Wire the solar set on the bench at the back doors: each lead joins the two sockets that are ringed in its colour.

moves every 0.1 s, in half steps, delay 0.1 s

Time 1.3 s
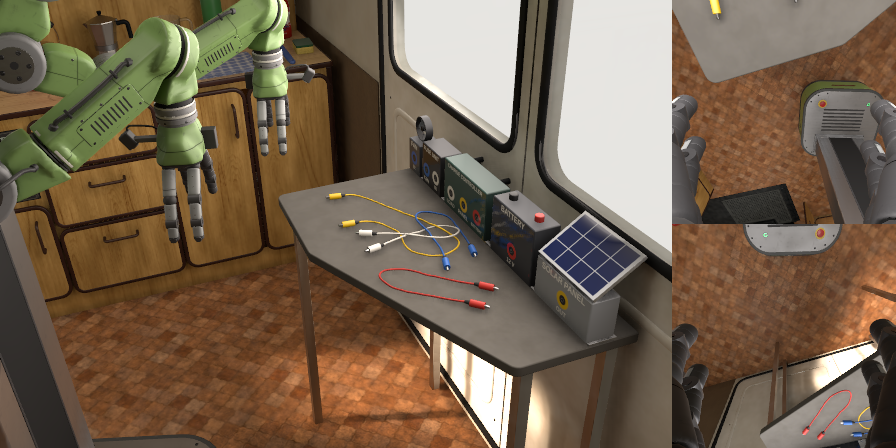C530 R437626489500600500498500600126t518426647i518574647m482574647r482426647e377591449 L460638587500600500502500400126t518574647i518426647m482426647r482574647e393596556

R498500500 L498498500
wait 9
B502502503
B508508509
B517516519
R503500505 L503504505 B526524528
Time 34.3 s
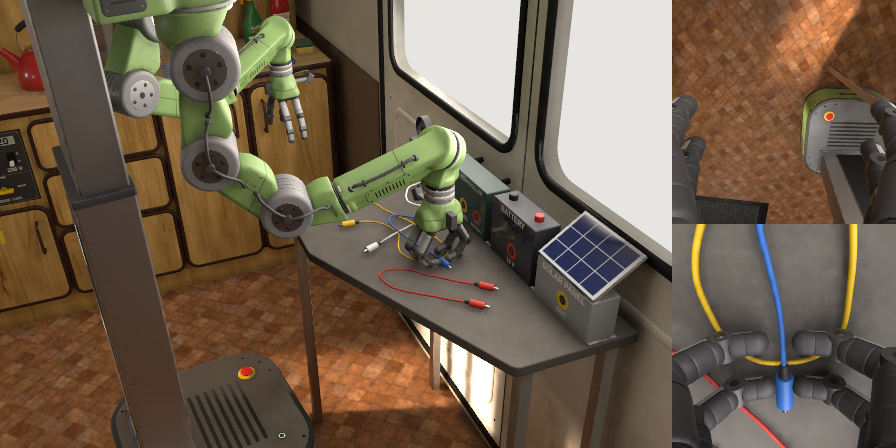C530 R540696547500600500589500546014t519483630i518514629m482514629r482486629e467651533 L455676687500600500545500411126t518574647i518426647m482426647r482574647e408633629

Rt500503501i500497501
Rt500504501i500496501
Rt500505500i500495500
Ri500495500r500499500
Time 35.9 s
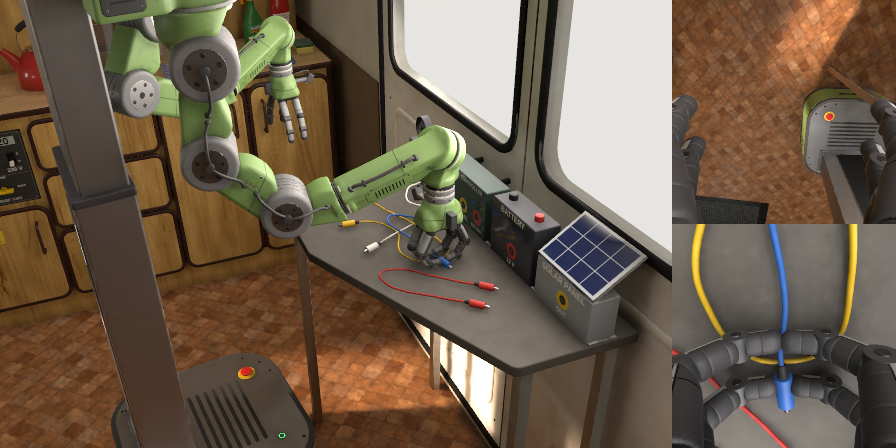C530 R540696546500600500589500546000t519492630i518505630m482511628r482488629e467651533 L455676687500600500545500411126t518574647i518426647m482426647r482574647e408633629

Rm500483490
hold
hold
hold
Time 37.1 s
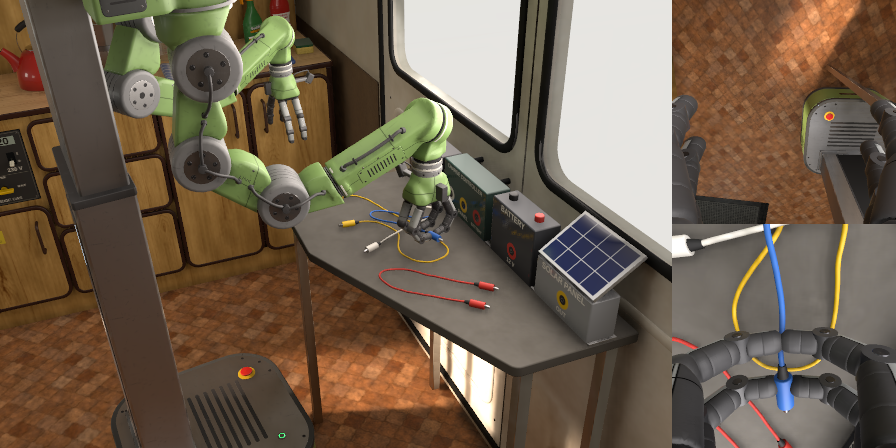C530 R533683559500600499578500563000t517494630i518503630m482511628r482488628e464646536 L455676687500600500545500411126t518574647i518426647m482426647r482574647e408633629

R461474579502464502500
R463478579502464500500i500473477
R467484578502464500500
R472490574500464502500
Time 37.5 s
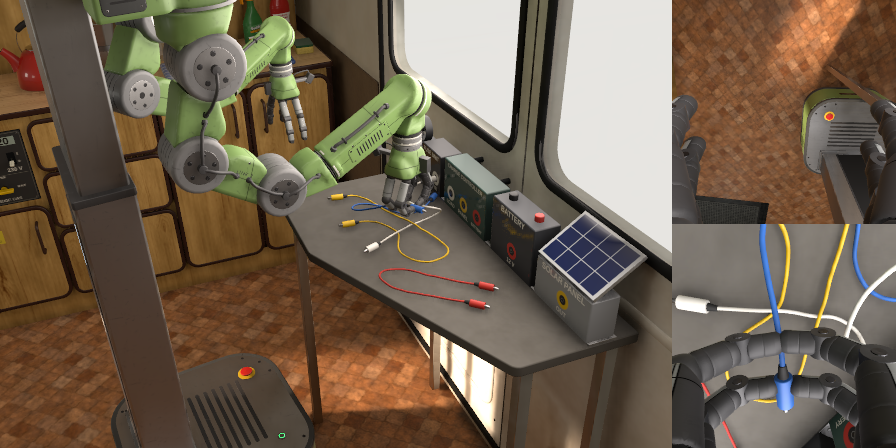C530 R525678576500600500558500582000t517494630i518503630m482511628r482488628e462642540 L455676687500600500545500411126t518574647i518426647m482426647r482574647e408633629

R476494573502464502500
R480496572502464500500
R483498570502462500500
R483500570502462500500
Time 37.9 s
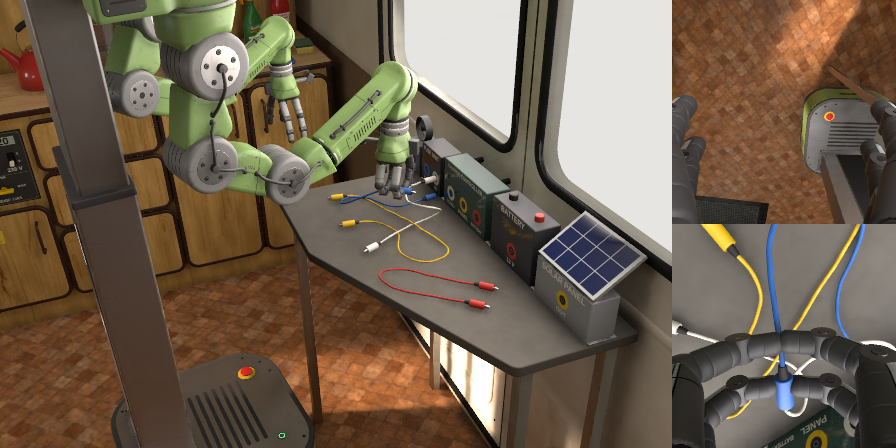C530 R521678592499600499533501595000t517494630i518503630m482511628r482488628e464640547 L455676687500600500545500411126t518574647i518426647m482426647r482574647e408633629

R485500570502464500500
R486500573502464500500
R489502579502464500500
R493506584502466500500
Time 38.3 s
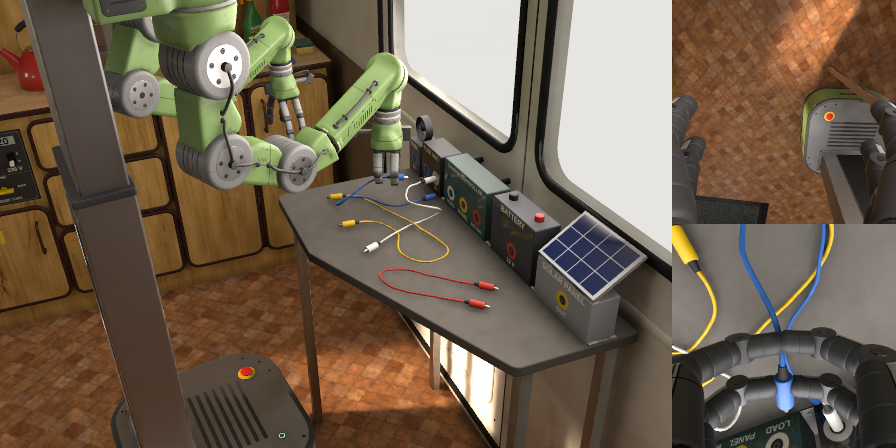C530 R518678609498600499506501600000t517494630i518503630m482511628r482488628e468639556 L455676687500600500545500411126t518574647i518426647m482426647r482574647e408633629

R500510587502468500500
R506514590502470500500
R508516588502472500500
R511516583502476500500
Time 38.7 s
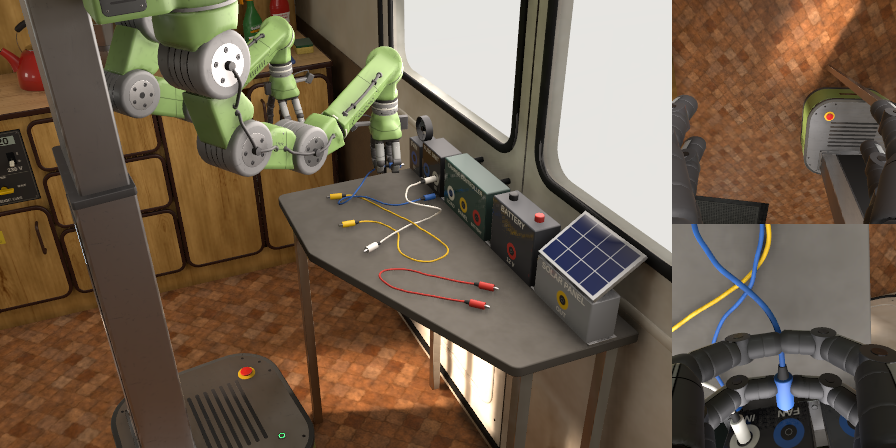C530 R518682628498600498482501598000t517494630i518503630m482511628r482488628e473635570 L455676687500600500545500411126t518574647i518426647m482426647r482574647e408633629

R512520565502484498500t501518486
R513522545502492498500
R509514522i500473477
hold
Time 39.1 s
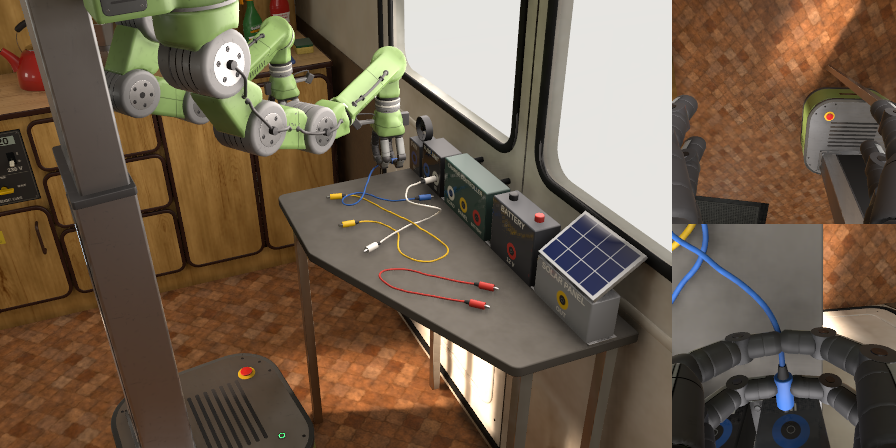C530 R521686640498600498474501597000t518494630i518504630m482511628r482488628e477631578 L455676687500600500545500411126t518574647i518426647m482426647r482574647e408633629

R501498496502500498500
R501498496r500526482
R500498498502500500500
R500500498
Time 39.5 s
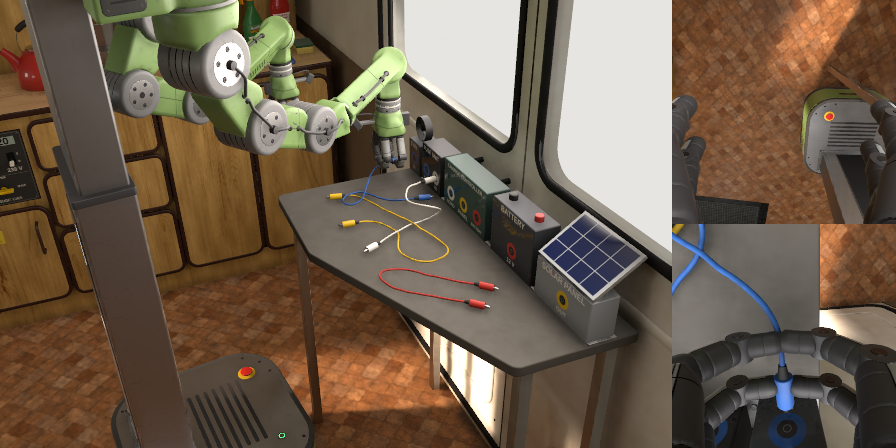C530 R521686640498600499474500597000t518494630i518504630m482511628r482488628e477631578 L455676687500600500545500411126t518574647i518426647m482426647r482574647e408633629

R510500500500498498500
R520500501500496498500
R522498504
R518500501500498500500
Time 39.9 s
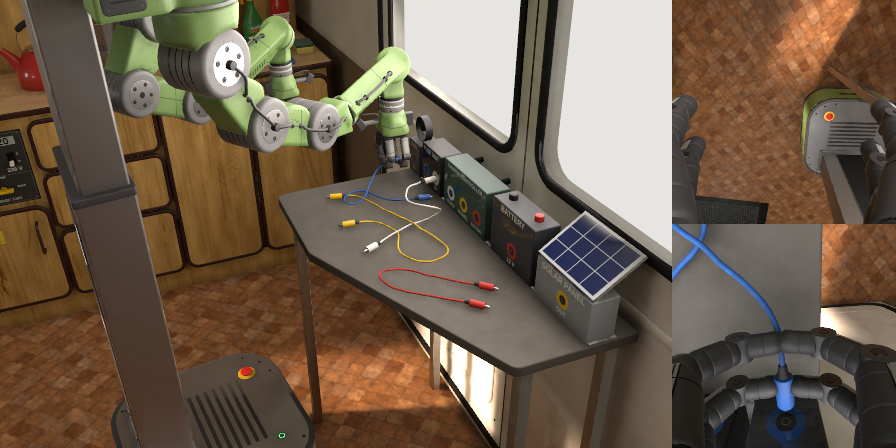C530 R524686640498600499472500596000t518494630i518504630m482511628r482488628e479629579 L455676687500600500545500411126t518574647i518426647m482426647r482574647e408633629

R518498503
R516498503
R516498503
R516498503
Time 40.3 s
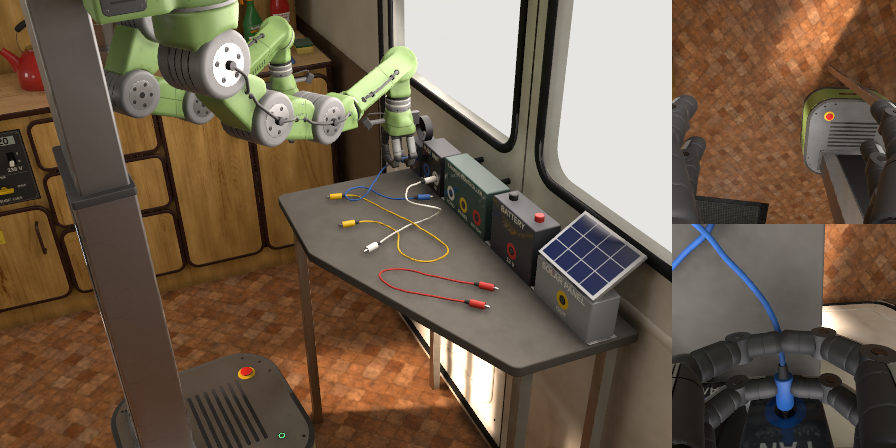C530 R527686641498600499472501596000t518494630i518504630m482511628r482488628e481627581 L455676687500600500545500411126t518574647i518426647m482426647r482574647e408633629

R519496505
R523498506
R518498503
Ri500472475
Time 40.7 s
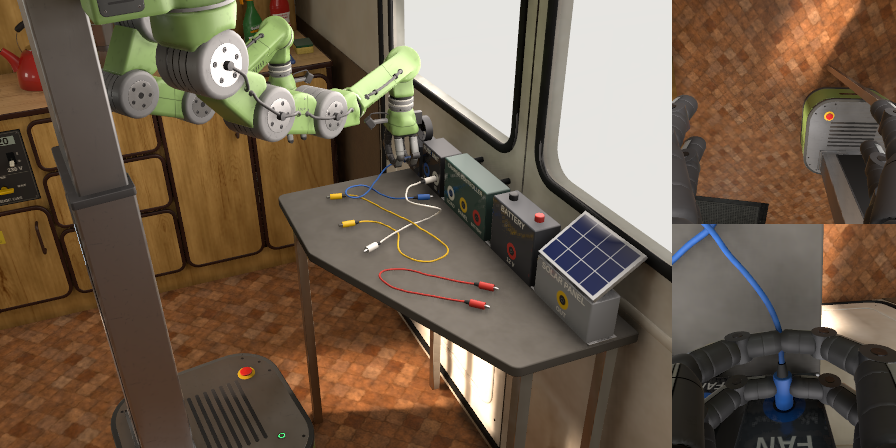C530 R528686642498600499472500596000t518493631i518504631m482510628r482488628e483625582 L455676687500600500545500411126t518574647i518426647m482426647r482574647e408633629

R508496499m500475483
R499496496
R497498495
hold
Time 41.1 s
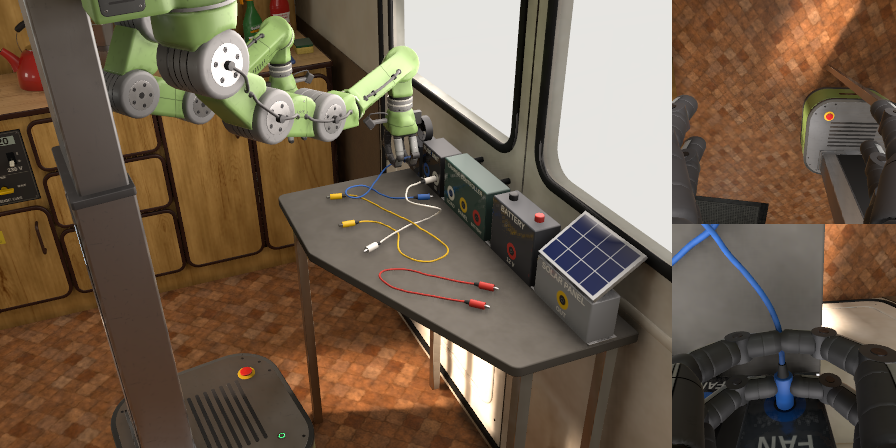C530 R528686642499600499472500596000t518493631i518504631m482511628r482488629e482627581 L456676687500600500545500411126t518574647i518426647m482426647r482574647e408633630

Rm500475482
R498498498
hold
hold
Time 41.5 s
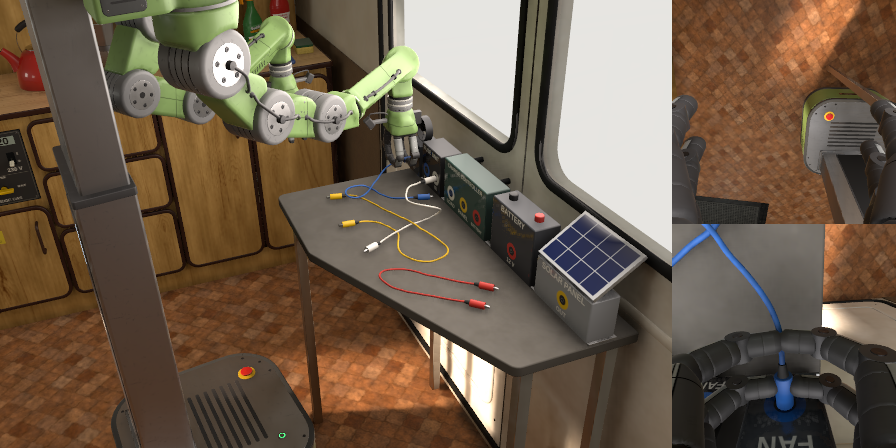C530 R528686642499600499472501596000t518493631i518504631m482511628r482488629e482626581 L455676687500600500545500411126t518574647i518426647m482426647r482574647e408633629

hold
R499498496
hold
hold
R500498498
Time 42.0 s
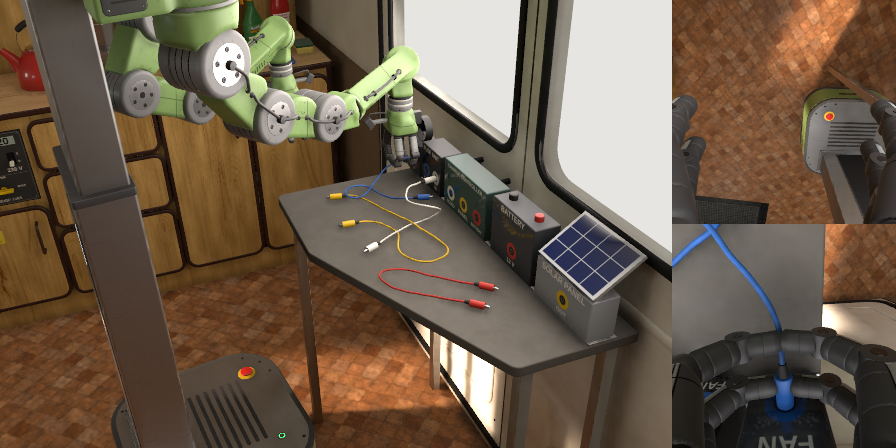C530 R528686642499600499472501596000t518493631i518504631m482511628r482488629e482626581 L455676687500600500545500411126t518574647i518426647m482426647r482574647e408633629

R502498498t501513489i500479482m500480487r500520487
Rt501501497i500497494m500494497r500507497
R499496496t500490500i500512499m500506501r500495501
R487480490500502498500t500489500i500514500m500508502r500494502
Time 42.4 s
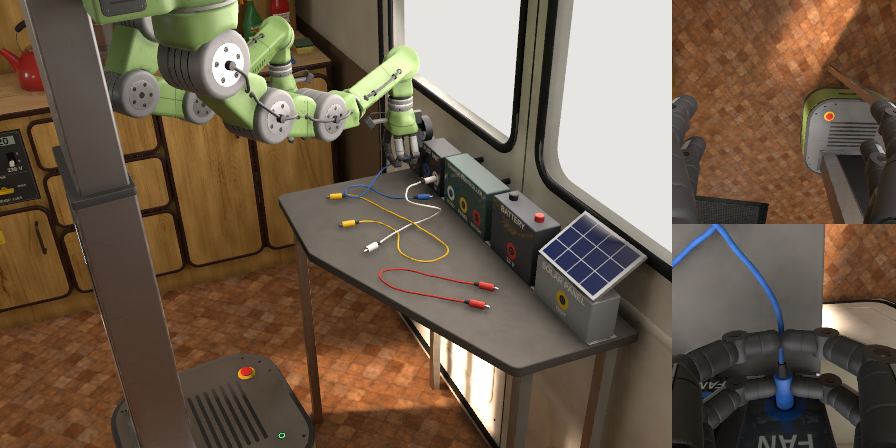C530 R528686641499600499472501596000t519490630i518507629m482513629r482487630e482626581 L455676687500600500545500411126t518574647i518426647m482426647r482574647e408633629

R473464479500506498500t500495501i500509501m500502501r500499501
R460466461500516498500t500496500i500507501m500504501r500496501
R455480442500526498500t500493500i500509500m500508500r500492500
R456494434500532500500t500491500r500491500
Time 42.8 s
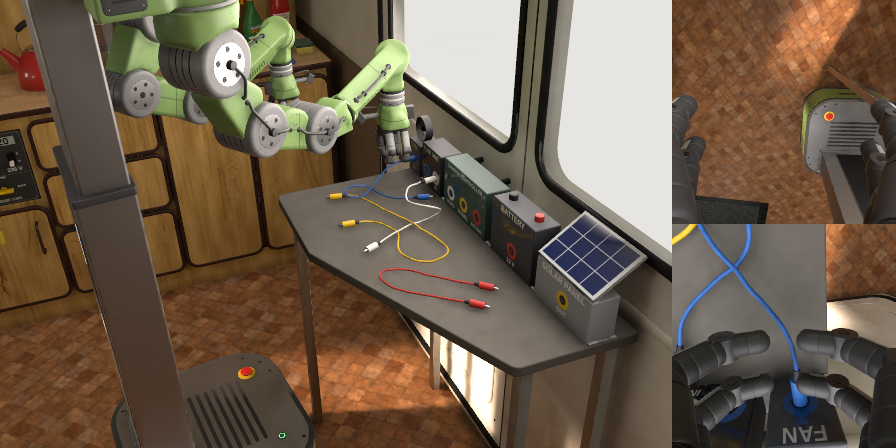C530 R521680634501600500483500598022t518481630i518519631m482519631r482481631e475633573 L455676687500600500545500411126t518574647i518426647m482426647r482574647e408633629

R464502433500534502500t500494500m500506500
R472506437500534502500
R479508440498534502500
R484510447498530502500
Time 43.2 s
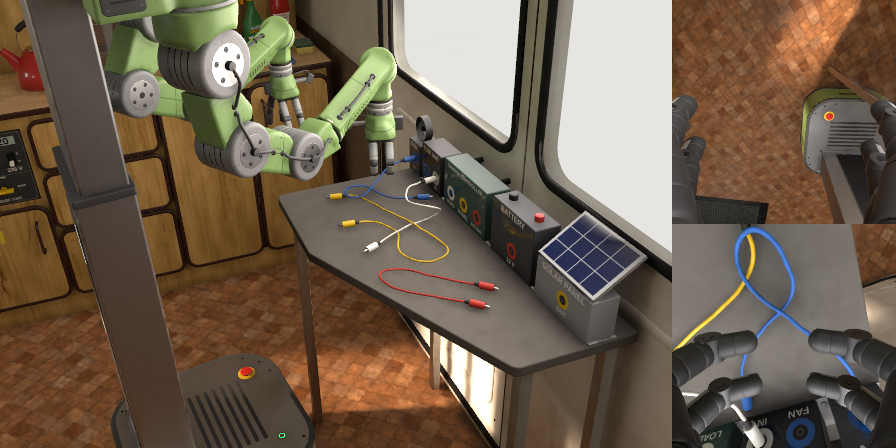C530 R515681621500600500508500600034t518475630i518525630m482525631r482475631e469640563 L455676687500600500545500411126t518574647i518426647m482426647r482574647e408633629

R489508458498524500500
R492504474498516500500
hold
hold
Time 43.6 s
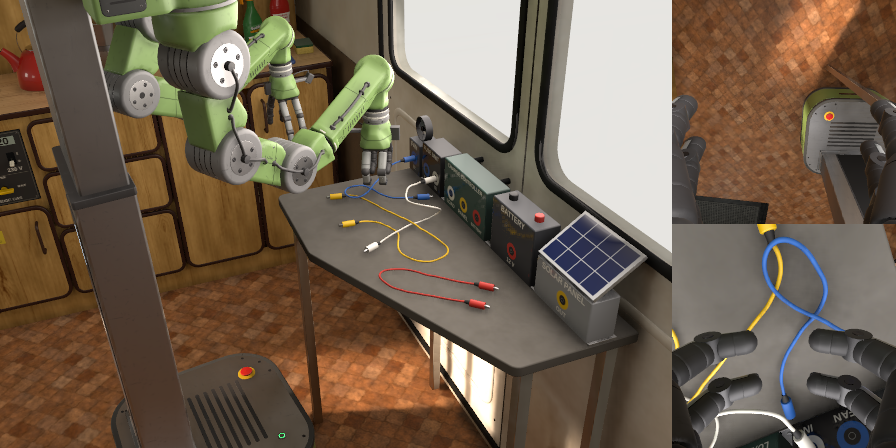C530 R513682615501600500520500598034t518475630i518525630m482525631r482475631e466643559 L455676687500600500545500411126t518574647i518426647m482426647r482574647e408633629

hold
R505514497500498500500t500505500i500497500m500497500r500503500
R509530493t500504499i500497499m500497499r500503499
R515538492502498500500t500507497i500491496m500491496r500509496
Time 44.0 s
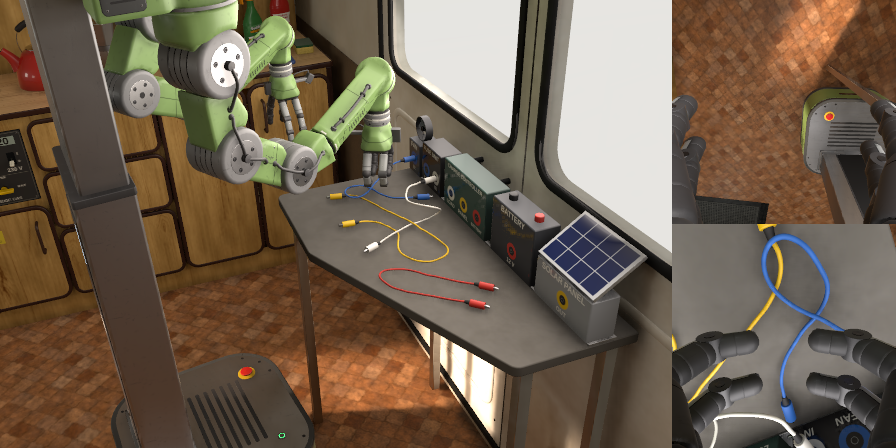C530 R515685615500600499519501598029t518478630i518523630m482523630r482477631e467644558 L455676687500600500545500411126t518574647i518426647m482426647r482574647e408633629

R522536491502496500500t500499500i500499500m500499500r500501500
R532532491t500503499i500493498m500493498r500507498
R540528490500496500500t500498502i500502502m500502502r500499502
R544520489t500502500i500496499m500496499r500505499
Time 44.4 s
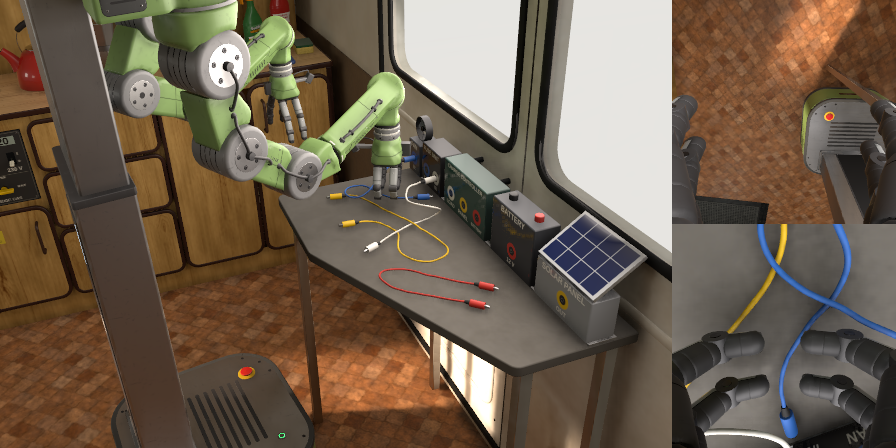C530 R521693613500600499517501599021t518481629i518518629m482517629r482482629e470646558 L455676687500600500545500411126t518574647i518426647m482426647r482574647e408633629

R546512489t500499501i500503502m500503502r500497502
R544508491
R538504492t500502501i500499502m500499502r500501502
R528502492t500506500i500496500m500496500r500505500
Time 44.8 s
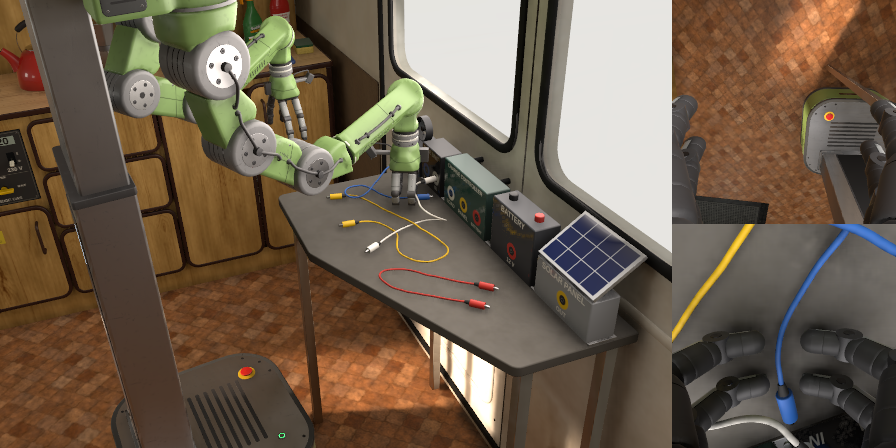C530 R531695612499600499516501599023t518480630i518519631m482519631r482481631e475644560 L455676687500600500545500411126t518574647i518426647m482426647r482574647e408633629

R517502495t500506500i500495500m500495500
R507502497t500504500i500495500m500495500r500505500
Rt500503500i500495500m500495500r500505500
Ri500495500m500498500r500505500
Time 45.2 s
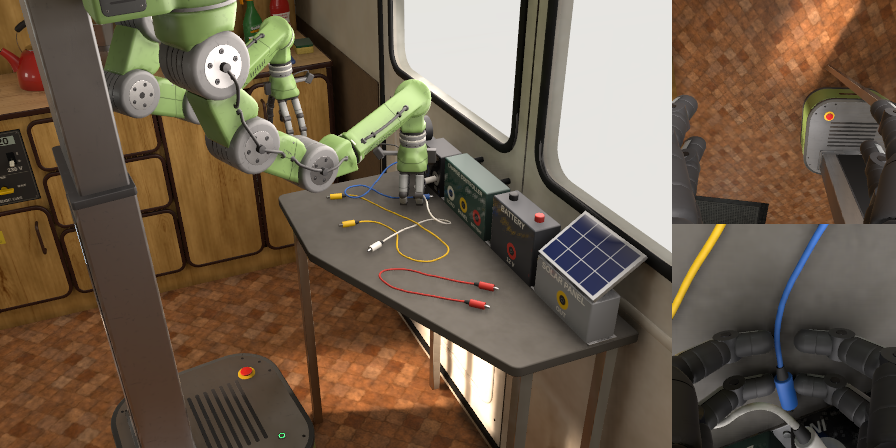C530 R533695611500600500516500599011t518487630i518513630m482514631r482486631e477643560 L455676687500600500545500411126t518574647i518426647m482426647r482574647e408633629

Rt500503500i500495500m500501500r500499500
Rt500503500i500495500r500499500
Rt500504500i500495500
Rt500504500i500495500
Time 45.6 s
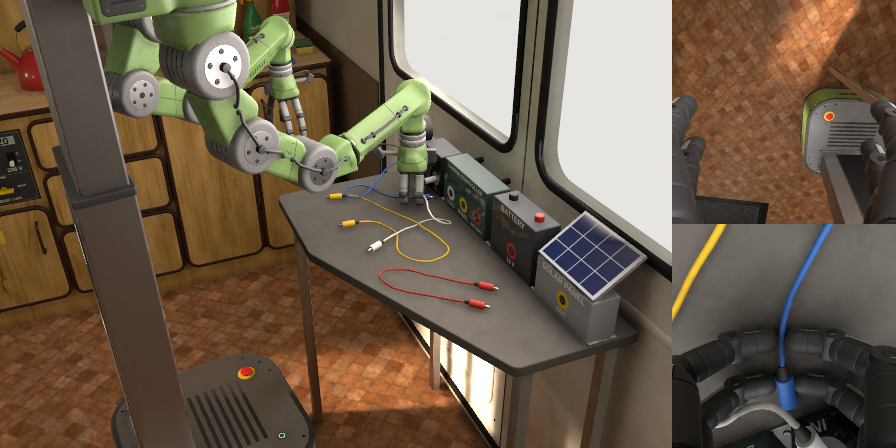C530 R533695611500600500516500599002t518490631i518508630m482515630r482486631e477643560 L455676687500600500545500411126t518574647i518426647m482426647r482574647e408633629

Rt500504500i500495500
Rt500504500i500495500
Rt500500499i500499499r500501499
Rt500505496i500491494m500491496r500509495
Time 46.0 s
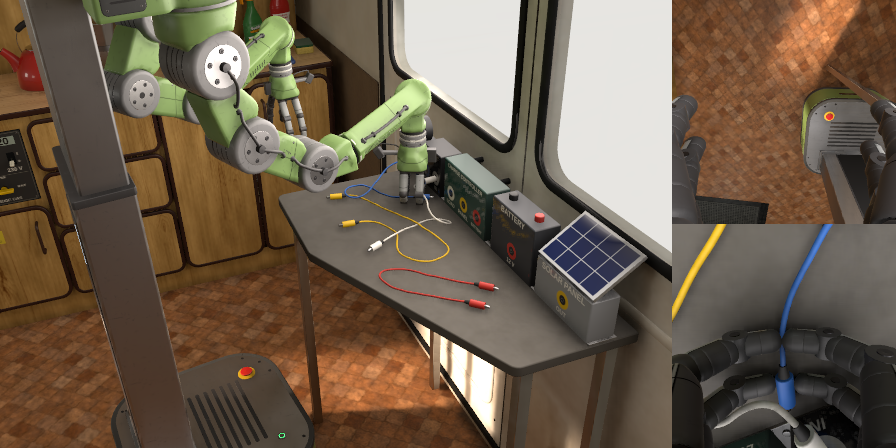C530 R533695611500600500516500599000t518491631i518507632m482515631r482486631e477643560 L455676687500600500545500411126t518574647i518426647m482426647r482574647e408633629

Rt500510493i500484489m500484491r500516491
Rt500513491i500480486m500480488r500520488
hold
hold
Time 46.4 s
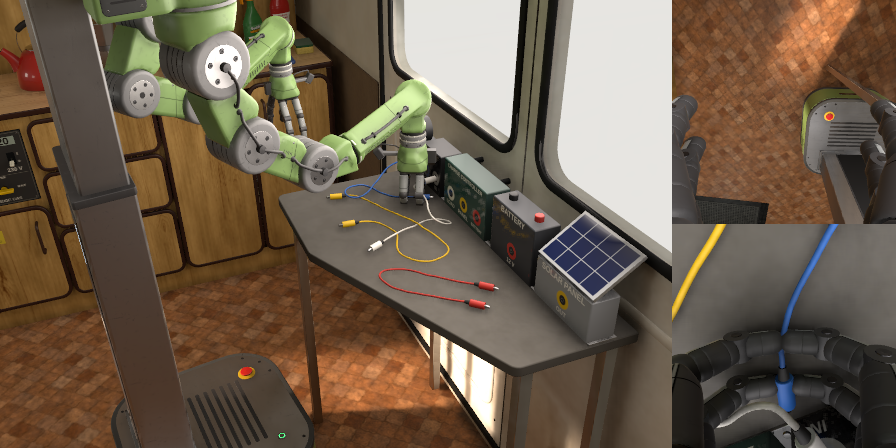C530 R533696611500600500516500599000t518493629i518505630m482512629r482488629e477643560 L455676687500600500545500411126t518574647i518426647m482426647r482574647e408633629

hold
R469494503t500514490i500478483m500479486r500521486
R440488510500498500500t500517488i500474479m500475482r500525482
R422480516498492498500t500517487m500474481r500526481
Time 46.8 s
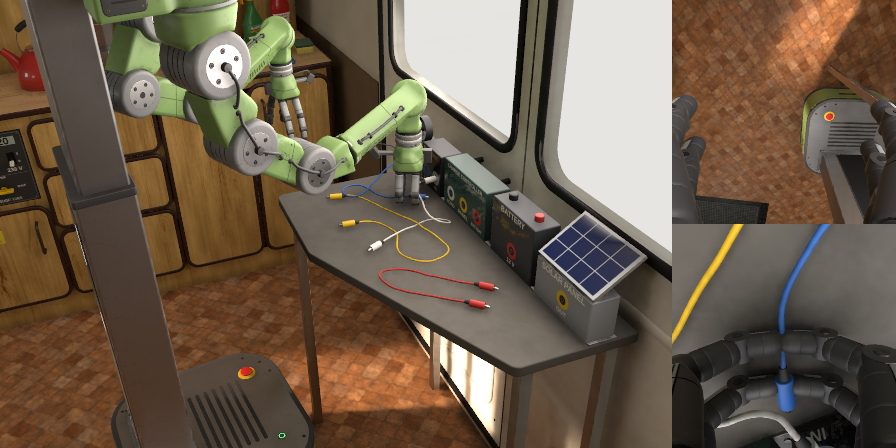C530 R527695612500600500516500599000t518494629i518503629m482512629r482489629e473645559 L456676687500600500545500411126t518574647i518426647m482426647r482574647e408633629

R420476519498484500500t500516488i500475479
R446472522496474501500
R482470521496466501500
R519472523496464501500
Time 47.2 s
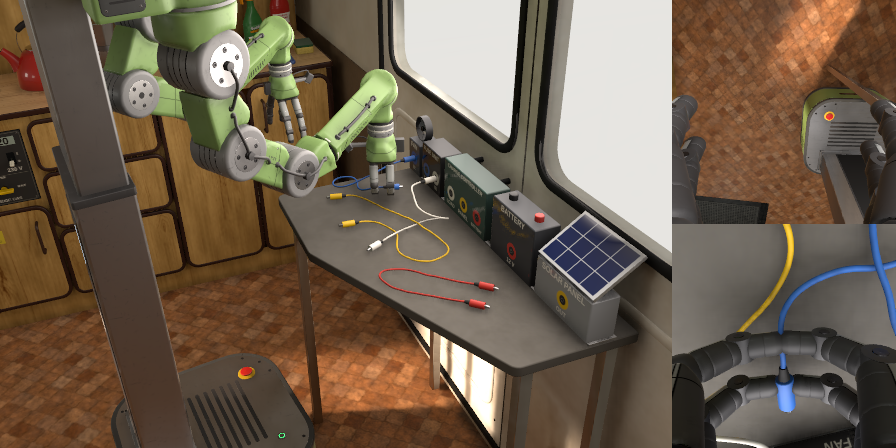C530 R516689617501600497498503600000t518494629i518504629m482512629r482489629e468644561 L455676687500600500545500411126t518574647i518426647m482426647r482574647e408633629

R541478523496466499500
R549486520496474499500
R544494515498482500500
R527496506
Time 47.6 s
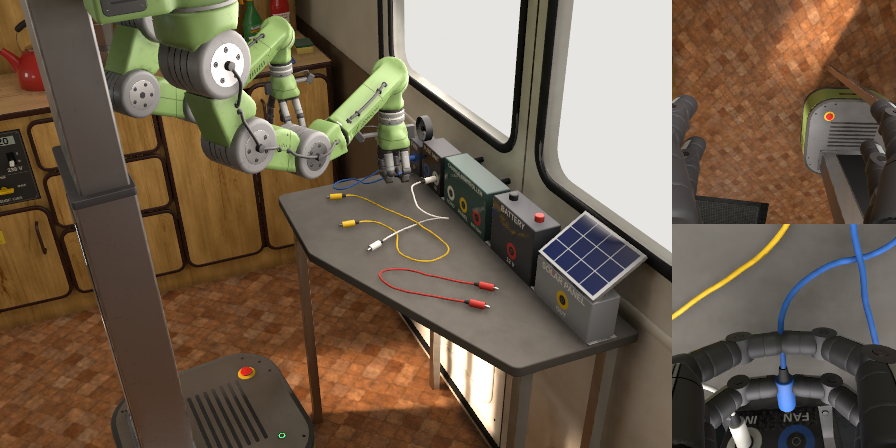C530 R525686622501600494478506597000t518494629i518504629m482512629r482489629e475638567 L455676687500600500545500411126t518574647i518426647m482426647r482574647e408633629

R508498501
hold
hold
hold
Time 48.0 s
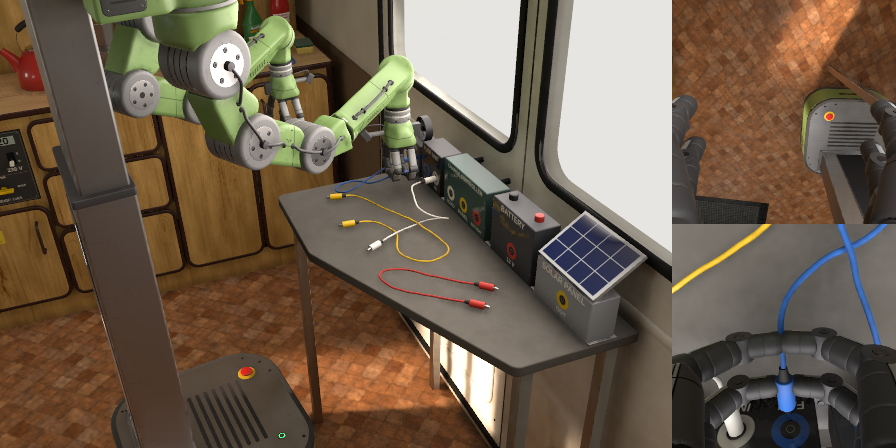C530 R526686622502600495477506597000t518494629i518504629m482512629r482489629e476637568 L455676687500600500545500411126t518574647i518426647m482426647r482574647e408633629

R512502500495496493500
R522504502492494489500
R522502504
R517500505498498498500
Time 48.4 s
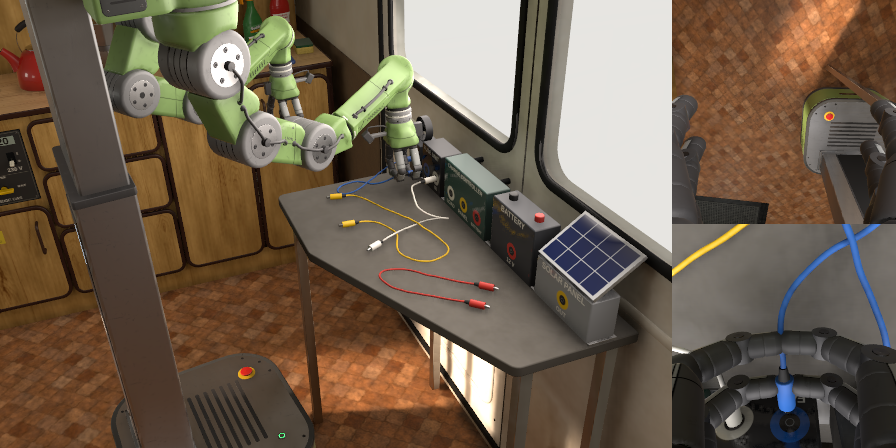C530 R530687623507599491475510596000t518494629i518504629m482512629r482489629e477636570 L455676687500600500545500411126t518574647i518426647m482426647r482574647e408633629

R516498503
R516498503
R516498503
R516498503
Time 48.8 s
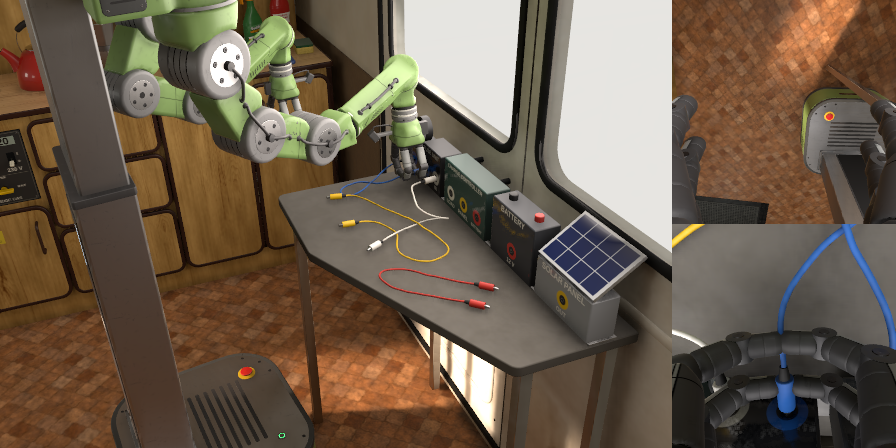C530 R533687624507599491474511596000t518494629i518504629m482512629r482489628e479634572 L455676687500600500545500411126t518574647i518426647m482426647r482574647e408633629

R518500503
R518498503m500474482r500526482
R518498501500500498500
hold
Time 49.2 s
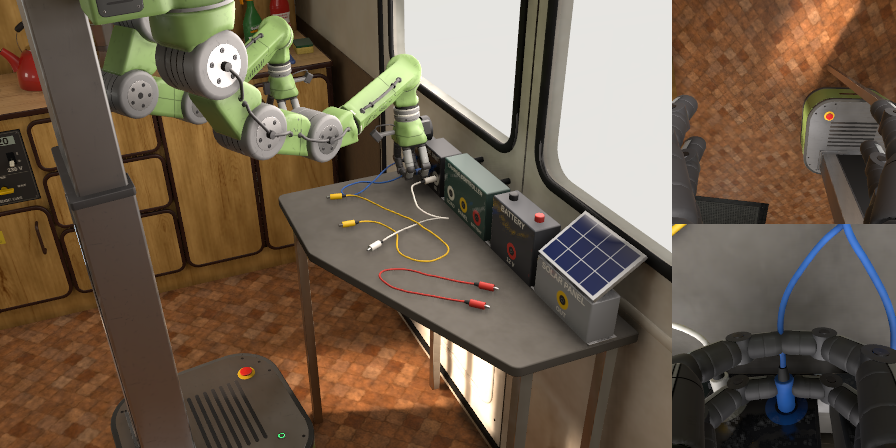C530 R534687624507599491475511596000t518494629i518504629m482512628r482489628e480633573 L455676687500600500545500411126t518574647i518426647m482426647r482574647e408633629

R508498499
R499498496
R499500496
hold
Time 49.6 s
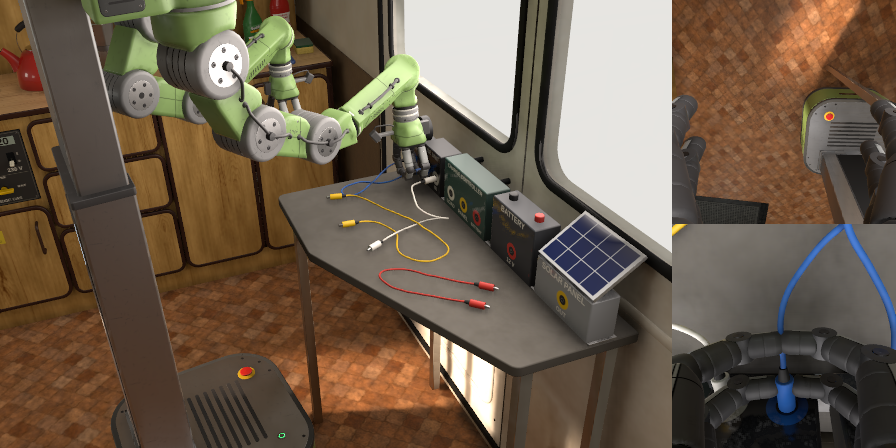C530 R534687624508599491475511596000t518494629i518504629m482512628r482489628e479634572 L456676687500600500545500411126t518574647i518426647m482426647r482574647e408633630

R499498496
hold
R500500498i500475480m500475483
Rt500510493i500483487m500481489r500519489
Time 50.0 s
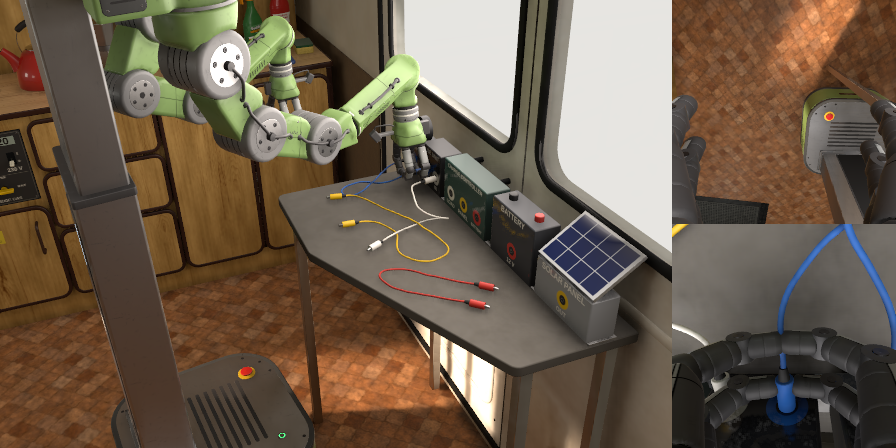C530 R534687624508599491474511596000t518494629i518504629m482512628r482489628e479634572 L455676687500600500545500411126t518574647i518426647m482426647r482574647e408633629

R502500498t500497499i500500497m500495498r500505498
Rt500488502i500513502m500505502r500494502
R501496496t500487502i500516502m500507502r500493502
R493476493t501488502i500516502m500507502r500493502
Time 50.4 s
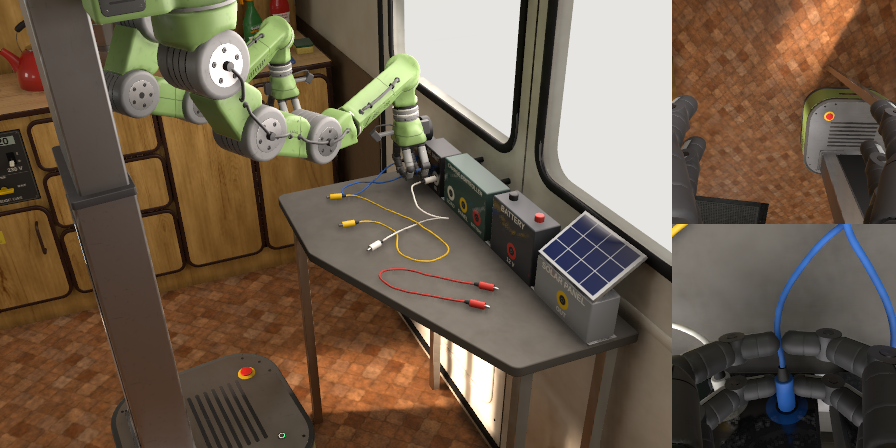C530 R534687624508599491474511596013t518484630i518513630m482515630r482485630e479634572 L455676687500600500545500411126t518574647i518426647m482426647r482574647e408633629

R484452483500502500500t501498501i500505501m500502501r500498501
R485452455502508502500t500497500i500505500m500505500r500495500
R494464424502514502500t500495500i500505500m500507500r500493500
R503478407502518502500m500506500
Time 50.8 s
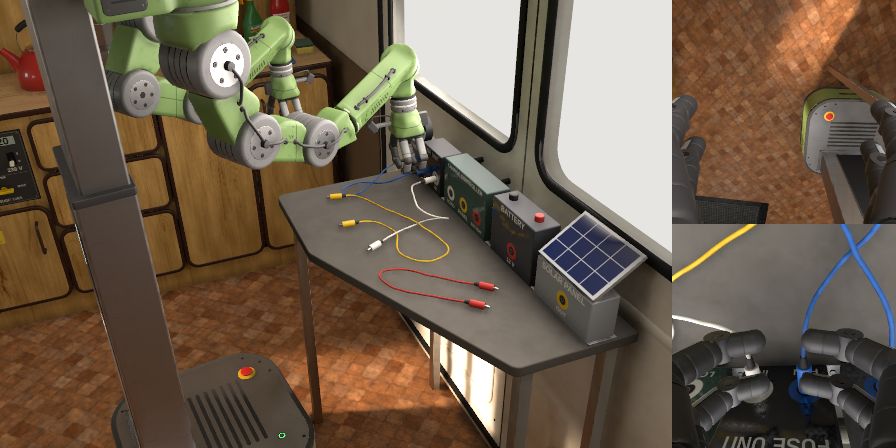C530 R532678615507599492480510597027t518478631i518522631m482522631r482479631e477635566 L455676687500600500545500411126t518574647i518426647m482426647r482574647e408633629

R508488402502520502500
R508494400502520502500
R508494398502520502500
R510494398502520502500
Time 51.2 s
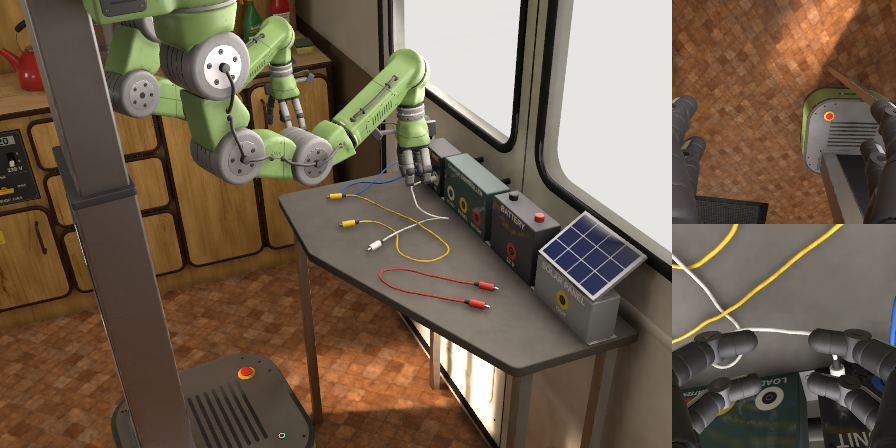C530 R534676594504600493494507600034t519475631i518525631m482525631r482475631e474638553 L455676687500600500545500411126t518574647i518426647m482426647r482574647e408633629

R512494401502520502500
R514498401502520502500
R516504401502520502500
R518506402502520502500
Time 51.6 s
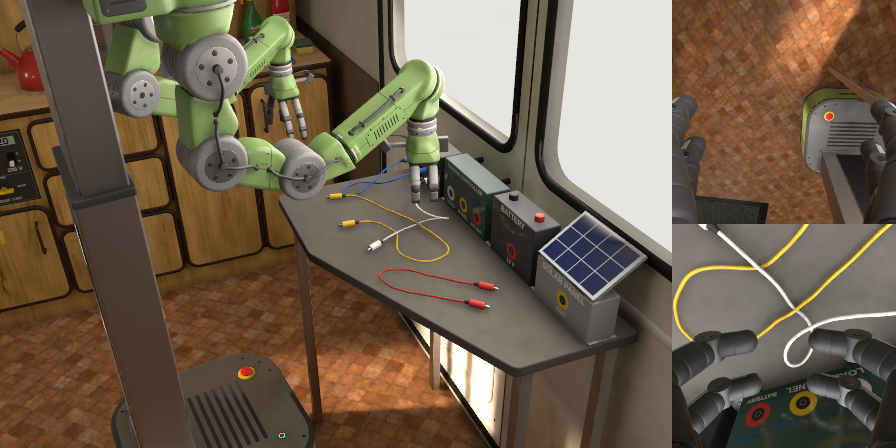C530 R537676573502600495509504600034t519475631i518525631m482525631r482475631e471639543 L455676687500600500545500411126t518574647i518426647m482426647r482574647e408633629

R520508404500520502500
R522508404500520500500
R522508404502520500500
R522510404502518500500
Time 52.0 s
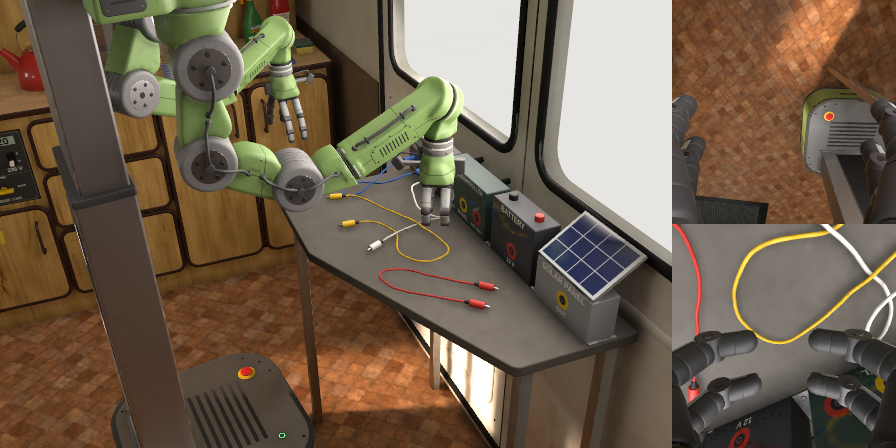C530 R542678553500600497524503597034t519475631i518525631m482525631r482475631e472641536 L455676687500600500545500411126t518574647i518426647m482426647r482574647e408633629

R524508405502518500500
R521508406502520500500
R521508408502520498500
R516506424500514498500
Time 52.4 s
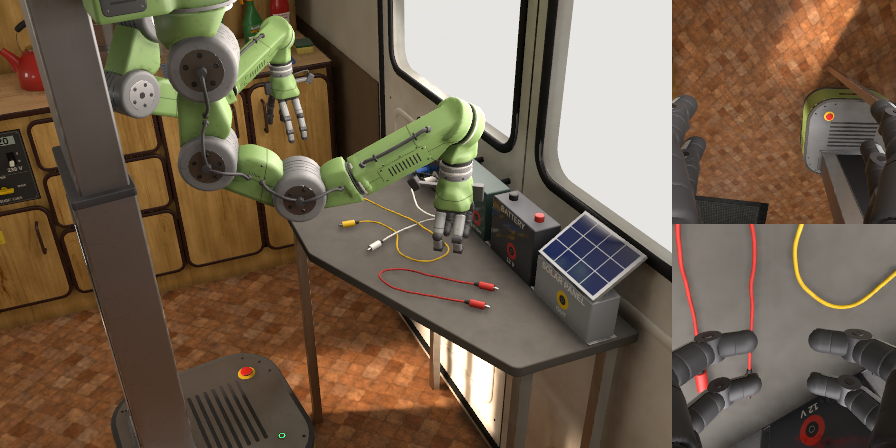C530 R548680532500600500537500593034t519475631i518525631m482525631r482475631e475642529 L455676687500600500545500411126t518574647i518426647m482426647r482574647e408633629

R511504443500510500500
R507502471500506500500
R502500490
hold
